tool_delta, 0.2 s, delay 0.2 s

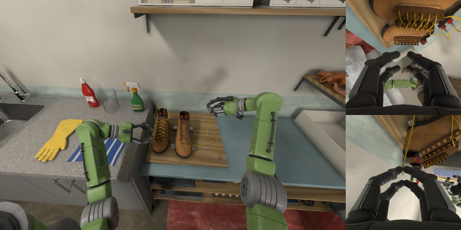R 205 431 542, -60 55 58, -51 30 -81, 0, tips 18 -9 146, 18 8 147, -18 7 147, -18 -4 147. L -115 508 420, 85 45 29, 1 -56 83, 14, tips 18 15 147, 18 -15 146, -18 -14 146, -18 15 146. Base. Camera 727, 0 67 74, 100 -1 0

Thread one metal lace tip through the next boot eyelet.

R535558561496515473499t500509496i500486494m500483492r500516492 L500500500500500500499t500501499i500500500m500500500r500500500 B500500500
